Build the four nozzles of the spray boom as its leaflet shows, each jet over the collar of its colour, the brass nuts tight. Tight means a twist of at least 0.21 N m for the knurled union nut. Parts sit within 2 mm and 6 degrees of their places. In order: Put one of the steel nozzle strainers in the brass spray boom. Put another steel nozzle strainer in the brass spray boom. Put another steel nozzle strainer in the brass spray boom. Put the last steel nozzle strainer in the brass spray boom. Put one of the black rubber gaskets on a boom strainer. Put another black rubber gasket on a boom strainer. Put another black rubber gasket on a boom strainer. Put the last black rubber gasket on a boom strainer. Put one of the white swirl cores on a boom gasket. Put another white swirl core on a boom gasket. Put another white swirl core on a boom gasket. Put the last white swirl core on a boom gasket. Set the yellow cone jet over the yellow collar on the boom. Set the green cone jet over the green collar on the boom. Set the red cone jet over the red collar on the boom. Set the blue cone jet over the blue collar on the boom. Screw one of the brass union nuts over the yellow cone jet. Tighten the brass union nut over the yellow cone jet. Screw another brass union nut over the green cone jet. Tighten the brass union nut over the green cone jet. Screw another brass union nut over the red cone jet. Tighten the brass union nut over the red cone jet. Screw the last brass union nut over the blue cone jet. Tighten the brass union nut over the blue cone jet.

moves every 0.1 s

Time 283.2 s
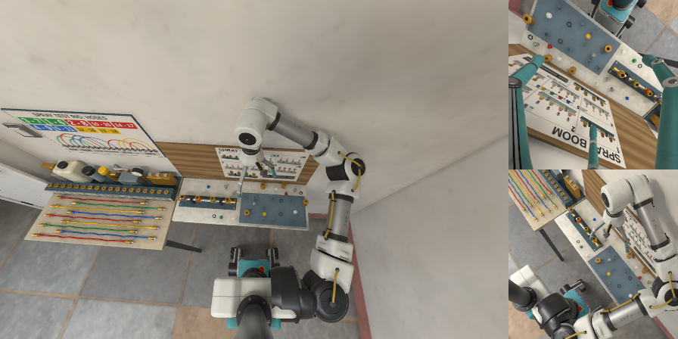C562 R501662329500600500400500501175t500404700i583548700m417548700e580629318

R499499499
B498503500
B494512500
B488525500
B482537500
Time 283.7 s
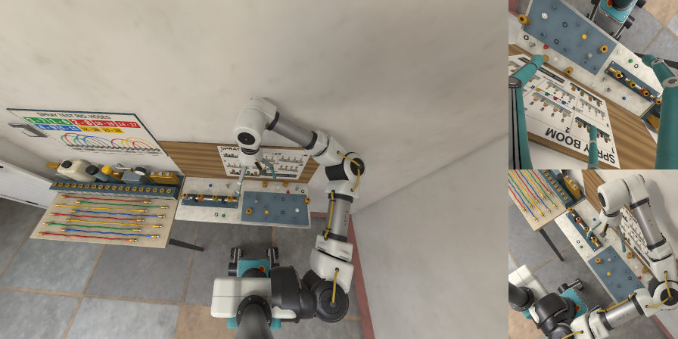C562 R498662328499600500400499501175t500404700i583548700m417548700e576629319

B477547500
B474553499
B472556499
B472556500
B473553500
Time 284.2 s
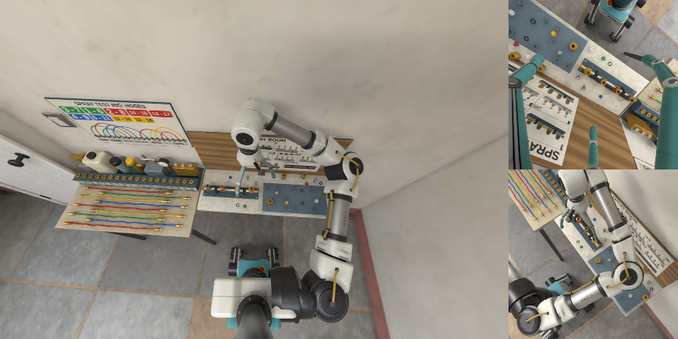C562 R500662329500600500400500501175t500404700i583548700m417548700e581628320

B476547500
B480540500
B485530500
B490519500
hold
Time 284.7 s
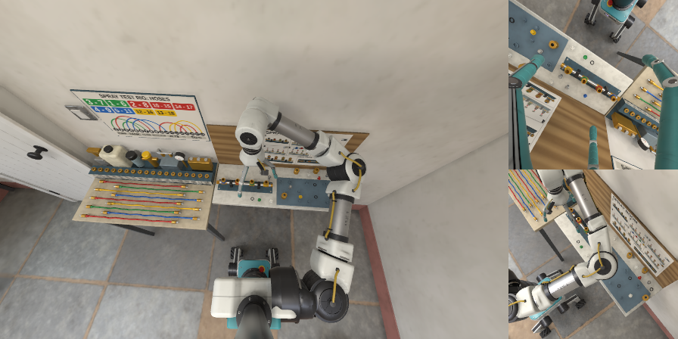C562 R503662329500600500400500501175t500404700i583548700m417548700e584629319

hold
hold
hold
hold
hold
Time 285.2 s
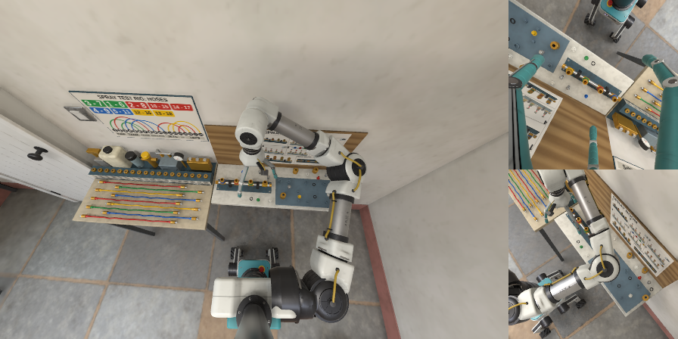C562 R501662329500600500400500501175t500404700i583548700m417548700e580629318

hold
hold
hold
hold
R501495499t500501500i499500500m501500500
R504492500t500507500i494497500m506497500e508492496
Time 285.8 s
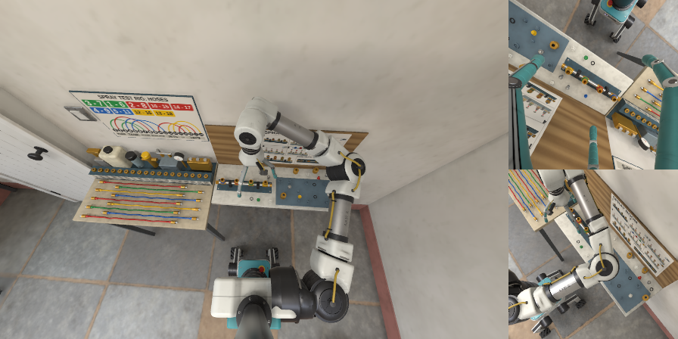C562 R501662329500600500400500501175t500404700i583548700m417548700e580629318

R510498503500498500500t500512500i490494500m510494500e517491492
R517509505500497500500t500511500i491494500m509494500e526491488
R523522507500495500500t500511500i491494500m509494500e533496486
R527530509500494500500t500511500i490495500m509495500e537496483
R528534509500493500500t500511500i491495500m509495500e538496481
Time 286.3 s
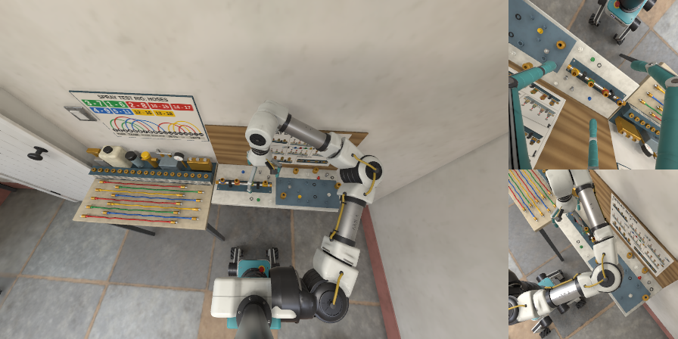C562 R510668332500600500400500495137t500426700i565538700m435538700e590625314

R529536509500492500500t500511500i490495500m510495500e538497480
R529537510500492500500t500511500i491494500m510495500e535500481
R529538510500492500500t500511500i491494500m510495500
R529538510500492500500t500511500i490494500m510494500
R529538510500492500500t500511500i490495500m510494500
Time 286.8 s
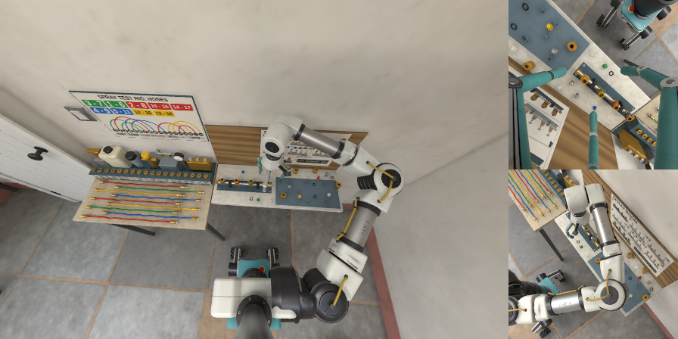C562 R522685336500600499401500484100t500445700i549528700m451529700e603626307

R529538510501492500500t500511500i490495500m510494500
R530538510501492500500t500512500i490494500m510494500
R529537510501491500500t500512500i490494500m510494500
R530537510500492500500t500512500i490494500m510494500
R529537509500492499500t500512500i489494500m510494500
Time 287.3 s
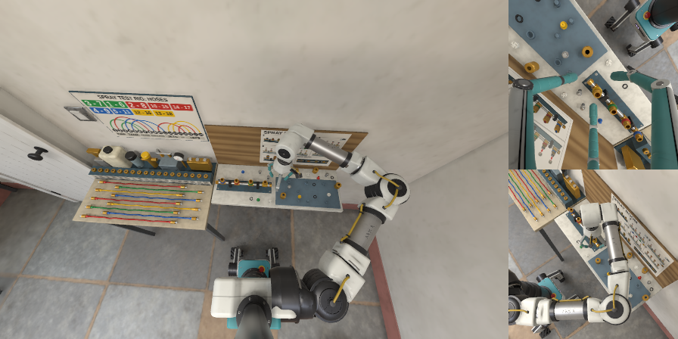C562 R535701341499600500404499472062t500465700i533519700m467519700e613637302

R529538510500492499500t500513500i489494500m511494500
R529538510500492499500t500513500i489494500m511494500
R529538510500492500500t500506500i489493500m511493500
R529537510501492500500t500506500i495497500m505497500
R528536509501492500500t500502499
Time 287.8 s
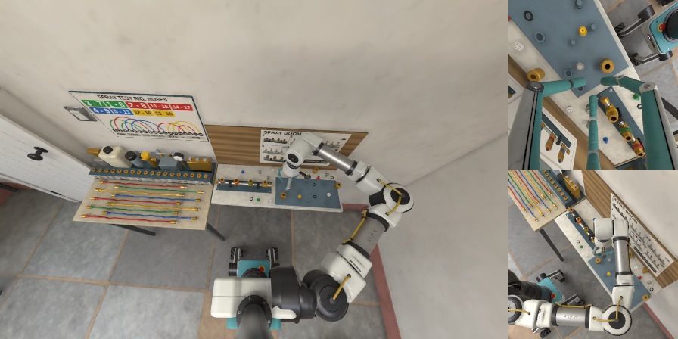C562 R547717346500600500408500461029t500480700i518511700m482511700e620645297

R525533508501494500500t500508498i493496497m507496497
R521529507501496500500t500501500i497499500m503498500
R514524504t500503500i495497499m505497499
R508519502t500497501i502501501m498501501
R503512500500499499500
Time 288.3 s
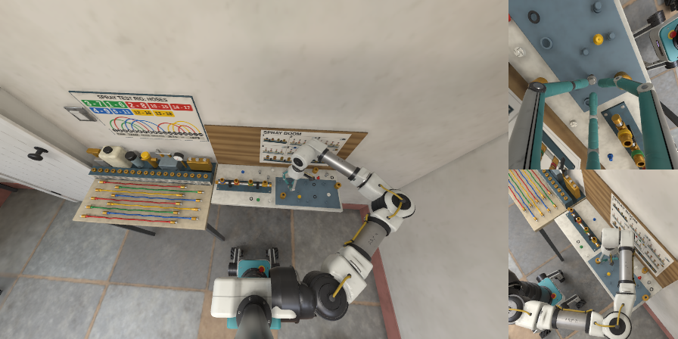C562 R554729348500600500410500456021t500483699i514508699m486508699e624651293

hold
hold
hold
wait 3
R497497499
hold
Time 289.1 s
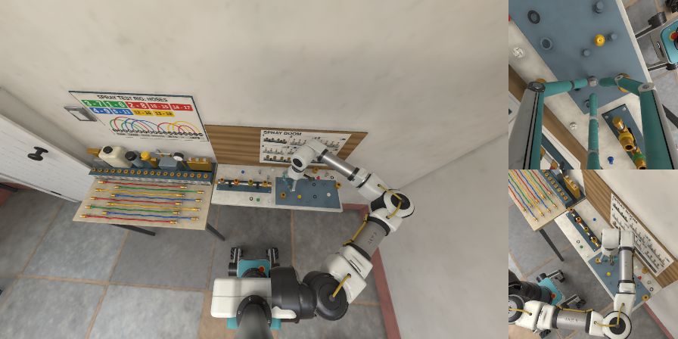C562 R554729348500600500410500456024t500482700i516509699m484509699e624652293

hold
hold
hold
R499505499
R500511500
R500514500
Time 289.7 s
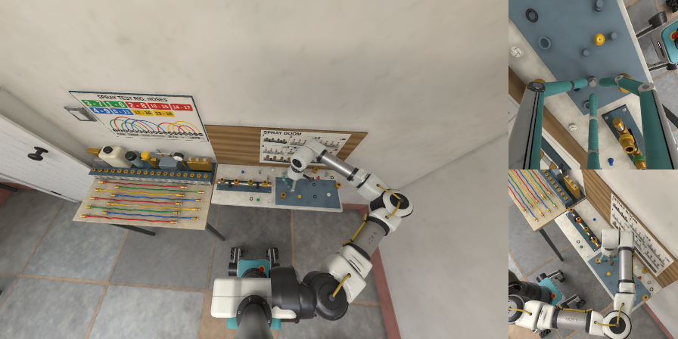C562 R554731348500600500410500456024t500482700i516509699m484509699e624652294

R499512500
R499508499
R499505499
hold
hold
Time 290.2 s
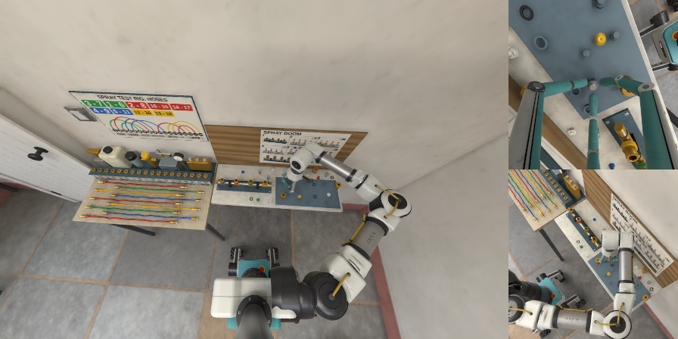C562 R554735348500600500410500456024t500482700i516509699m484509699e623654294

hold
Rt500505500i496498500m504498500
hold
Rt500505500i496498500m504498500
Rt500505500i496498500m504498500
Rt500505500i496498500m504498500
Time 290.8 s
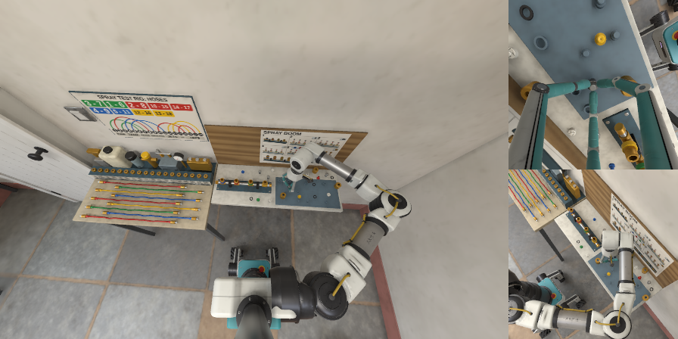C562 R554735348500600500410500456013t500487700i512507699m489507699e624654294

Rt500505500i496497500m504497500
Rt500502499i498498499m502498499
Rt500504498i495497498m505496498
R499496499
R498489499m505497498
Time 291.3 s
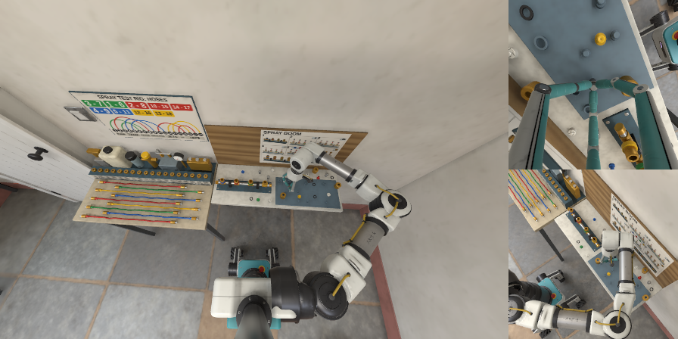C562 R554735348500600500410500456009t500490699i510506700m490506700e624654294

R493479499
R485471500
R471467500
R458467501
R447469502
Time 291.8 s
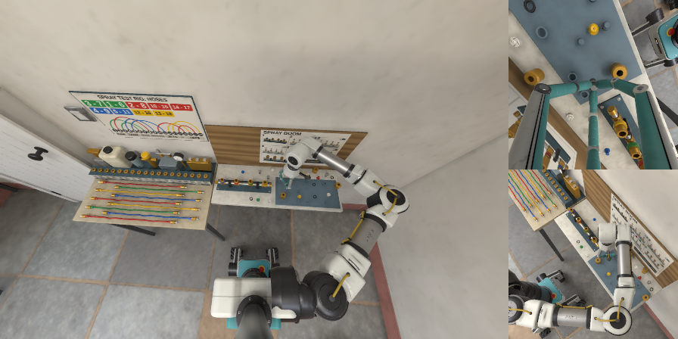C562 R546724349500600500410500456009t500490699i510506700m491506700e619650298

R441471502e463486531
R441475501e462486529
R444478501
R453485501
R464495501
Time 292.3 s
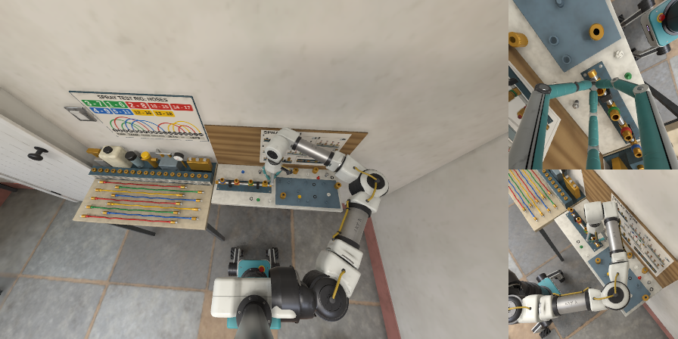C562 R524715350501600500410501456009t500490699i510506700m491506700e603645311

R477501500500500501500
hold
hold
hold
hold
hold
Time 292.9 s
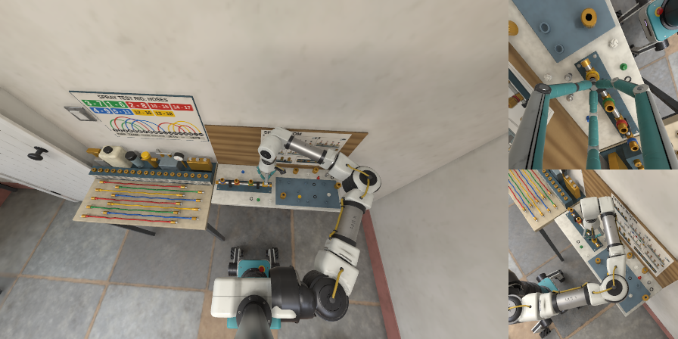C562 R519715350500600500410500456009t500490699i510506700m491506700e599645313

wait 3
R500500499
R500501500
R500503500
R499504499
R499505499
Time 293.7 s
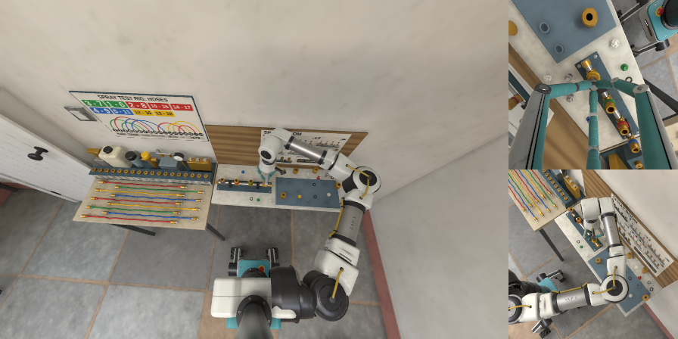C562 R519716350500600500410500456009t500490699i510506700m491506700e599646313

R499505499
R499503499
hold
hold
hold
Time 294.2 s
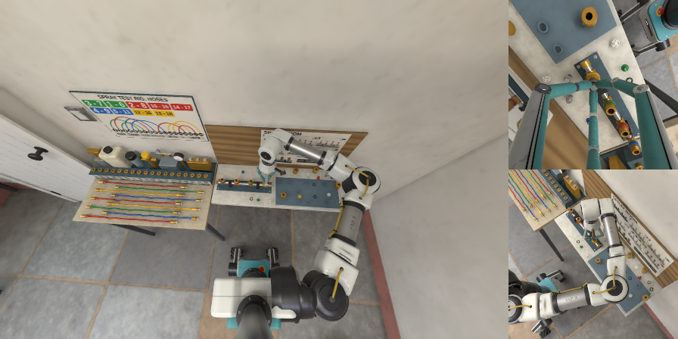C562 R519718350500600500410500456009t500490699i510506700m491506700e599646313

R499503499
R499506499
R499509499
R499509499
R499507499
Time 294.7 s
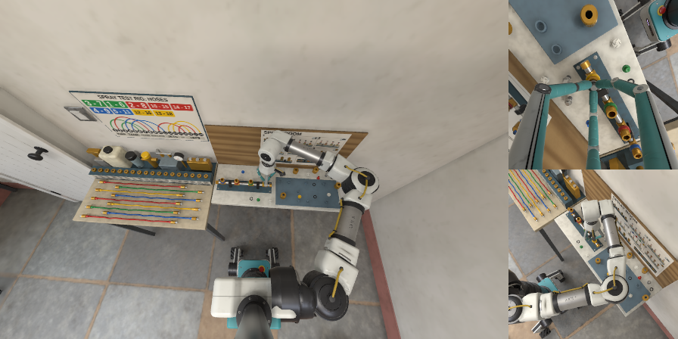C562 R519720350500600500410500456009t500490699i510506700m491506700e599648313

R499505499t500502499i496498498m504498498
Rt500501500i499499500m501499500
Rt500499500i501500500m499500500
Rt500499500i501501500m499501500
Rt500498500i502501500m498501500
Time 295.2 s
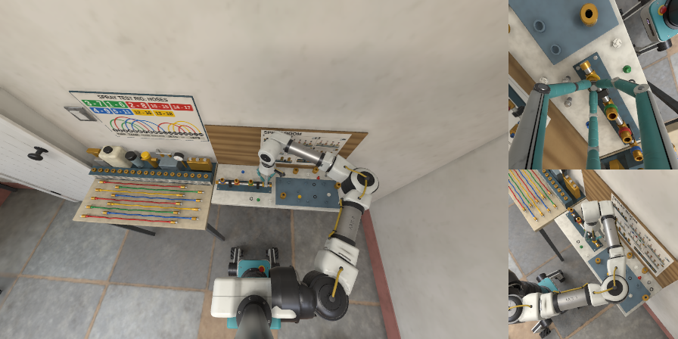C562 R519722350500600500410500456012t500489700i511506700m489507700e599648313

Rt500498500i502502500m498501500
Rt500495500i504503500m496502500
Rt500495500i503502500
hold
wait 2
R499495499
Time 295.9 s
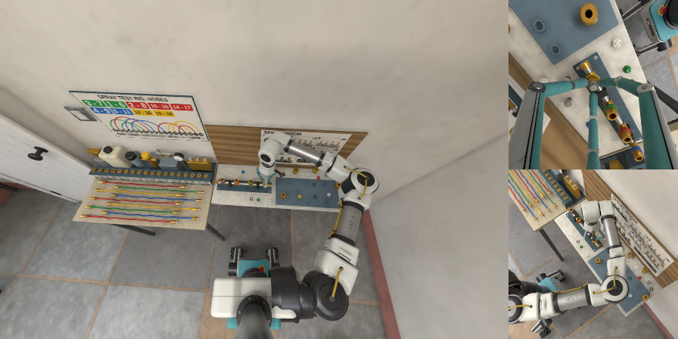C562 R519722350500600500410500456022t500483700i515509700m485509700e599648313

R499491499
R499484499
R500481500t500499500i501500500m499500500
R503484508501498500500
R507491518503495499500i501500500
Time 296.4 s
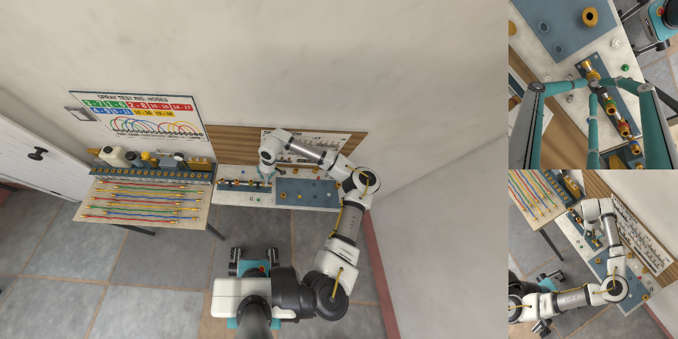C562 R519717351500600500410500456023t500482700i515509700m484509700e599646313

R511505529504493499500
R513518535505491499500
R512529532505490499500
R510533524505490499500
R506531513504492499500
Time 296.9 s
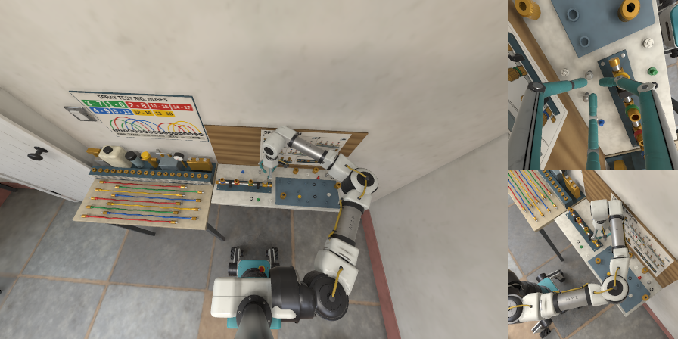C562 R524724364500600506417503445024t500482700i516509700m484509700e599650313

R502526505503495499500
R500516501
R499508500502499500500
hold
hold
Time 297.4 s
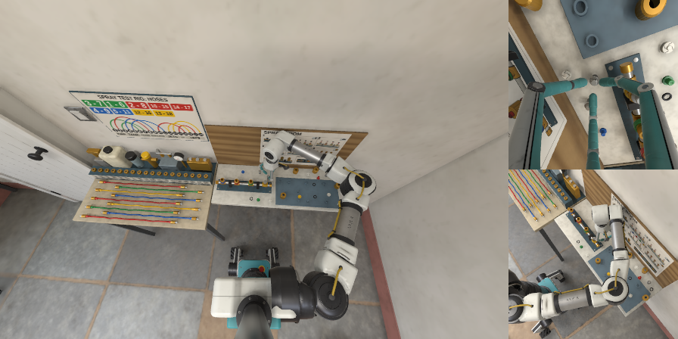C562 R525731366501600509419506441024t500482700i516509700m484509700e600653313

hold
R499504499
R499509499
R499512499
R499512499e499504501
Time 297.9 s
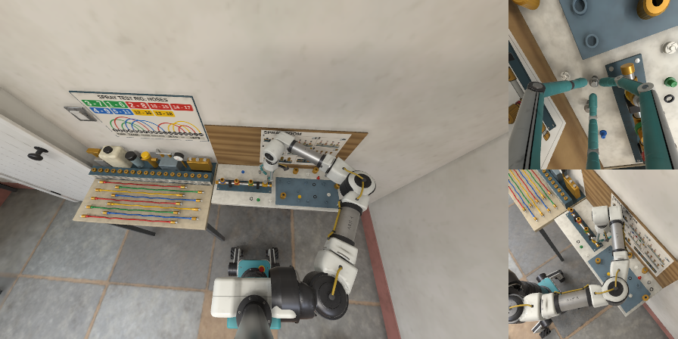C562 R525733366500600509419506441024t500482700i516509700m484509700e600654313

R499509499
R499505499
R499502499
hold
Rt500503500i497498500m503499500
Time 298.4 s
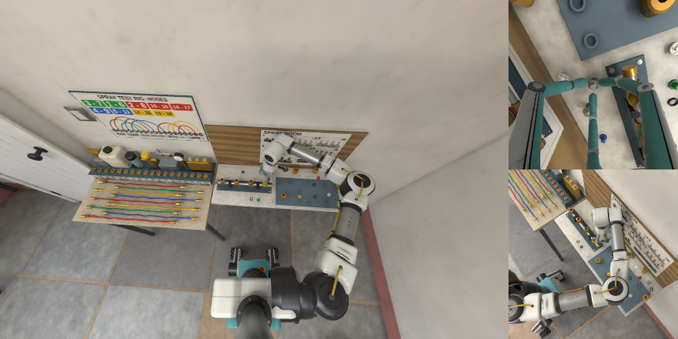C562 R525736366500600509419506441024t500482700i516509700m484509700e600654313

Rt500505500i495497500m505498500
Rt500505500i495497500m505497500
Rt500505500i495497500m505497500
Rt500505500i495497500m505497500
Rt500506500i495497500m505497500
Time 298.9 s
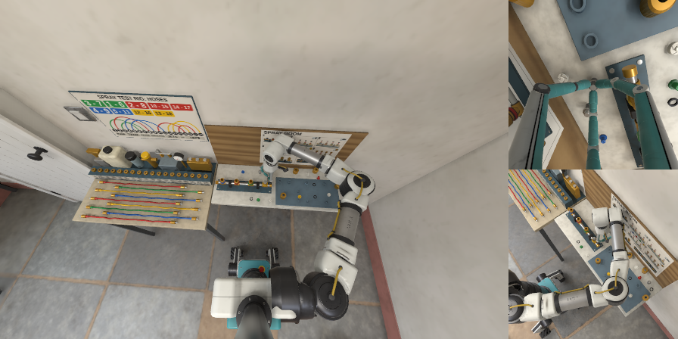C562 R525736366500600509419506441010t500489700i510505700m490506700e600654313

Rt500504499i495497498m505497498
Rt500504498i494496497m506496497
R499498499
R499492499t500504498i494497497
R499483499
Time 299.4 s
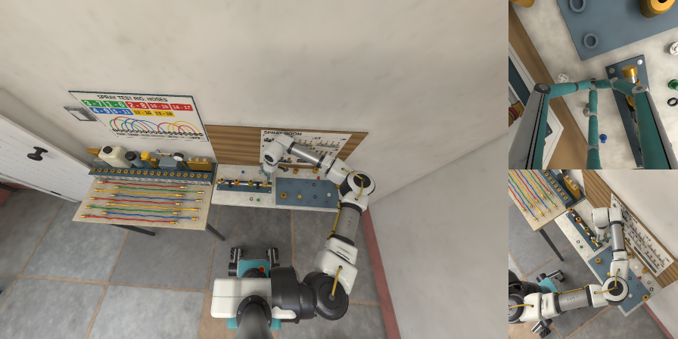C562 R525736366500600509419506441008t500489700i509505700m491505700e600654313

R498471499
R495460497
R485453492
R473452485
R459460478
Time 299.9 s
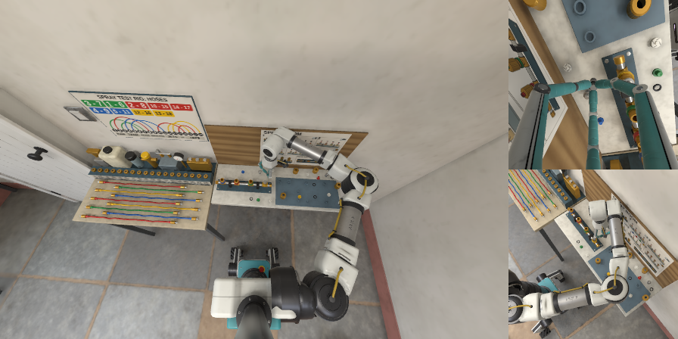C562 R522723364500600509419506441008t500489699i509505700m491505700e598647313

R451471473
R448482471
R451489473
R461497479e473496510
R472504485e483499506
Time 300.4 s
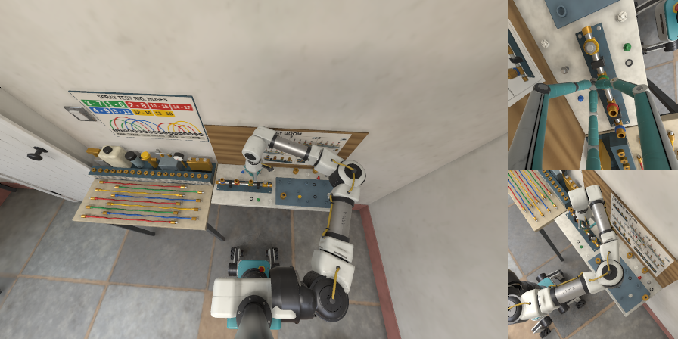C562 R502713353501600509419506441008t500489699i509505700m491505700e586643319

R485506491
R493503495
hold
hold
R499500500497500501500
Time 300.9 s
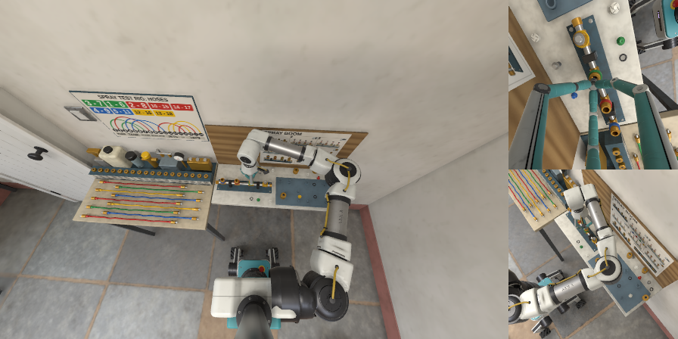C562 R498715352501600509419506441008t500489699i509505700m491505700e583643320

R499500501494500501500
hold
R499500500
R499502499499500500500
R499504499
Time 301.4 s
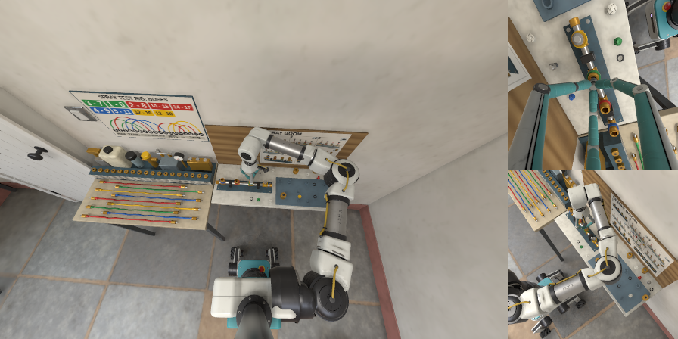C562 R498716352500600504419502441008t500489699i509505700m491505700e583644320

R499505499
R499505499
hold
R499502499
Ri495497498m506497497
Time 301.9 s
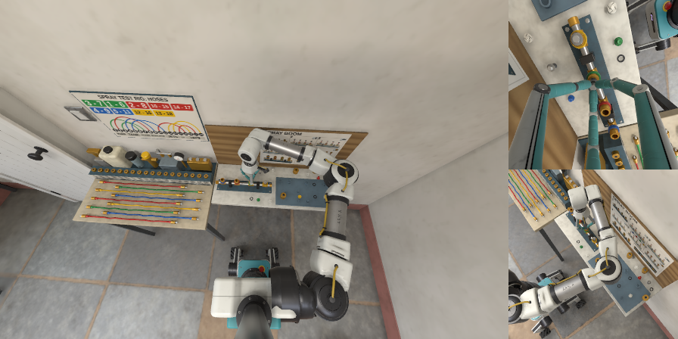C562 R498718352500600503419502441008t500489699i509505700m491505700e583645320

hold
hold
R499502499
R499506499
R499509499
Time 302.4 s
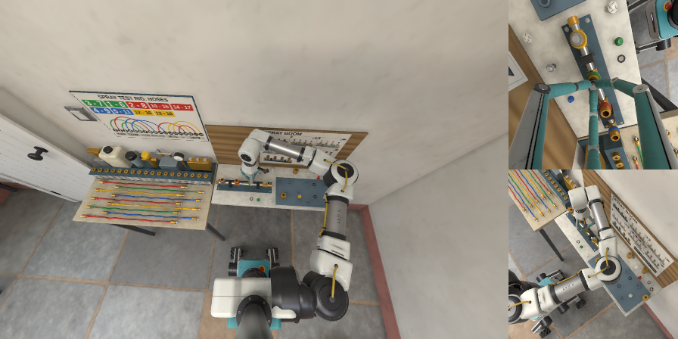C562 R498719352500600503419502441008t500489699i509505700m491506699e583646321

R499509499
R499507499
R499505499t500503499i496498498m504498498
Rt500501500i499499500m501499500
Rt500499500i501500500m499500500
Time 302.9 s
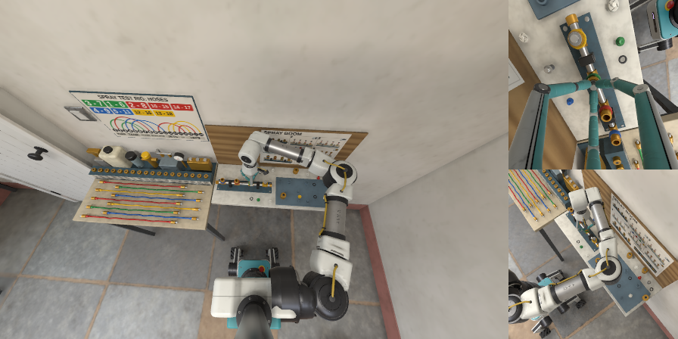C562 R498722352500600503419502441010t500489700i510505700m491506700e583648321

Rt500498500i501501500m499500500
Rt500498500i502501500m498501500
Rt500498500i502501500m498501500
Rt500496500i504503500m496502500
hold
hold
